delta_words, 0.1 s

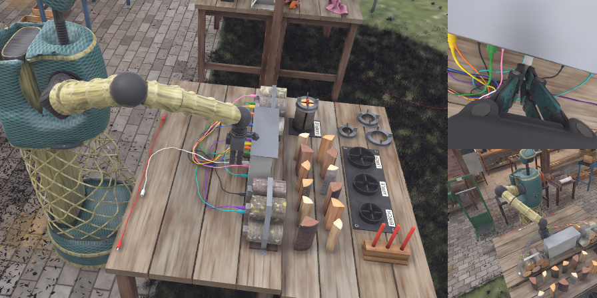R 108 1269 1313, -2 100 0, -14 0 -99, 5. Base. Camera 1405, 3 68 74, 100 -5 0

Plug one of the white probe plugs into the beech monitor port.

R right 9 near 2 tipright 1 close 5
